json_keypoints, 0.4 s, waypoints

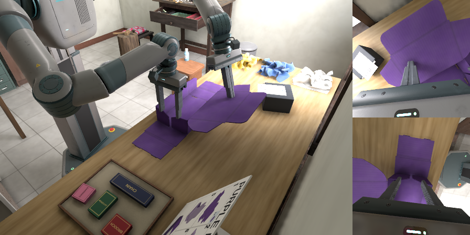R 617 -117 85, 1 0 -100, -98 18 -1, 70. L 808 32 120, 31 -13 -94, -55 -83 -6, 0. Base. Camera 953 -718 617, -35 69 -63, 90 43 -4
{"right": {"points": [616.2, -117.2, 204.5, 661.3, -125.2, 84.8, 572.7, -108.6, 84.2]}, "left": {"points": [771.4, 48.1, 232.7, 802.7, 23.9, 118.9, 813.6, 40.6, 120.1]}, "base": [0.0, 0.0, 0.000]}

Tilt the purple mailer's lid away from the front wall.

{"right": {"points": [616.4, -117.8, 198.1, 661.6, -125.7, 78.2, 571.7, -110.2, 78.0]}, "left": {"points": [746.0, 51.3, 285.7, 768.4, 28.0, 169.7, 776.5, 46.7, 169.3]}, "base": [0.0, 0.1, 0.000]}
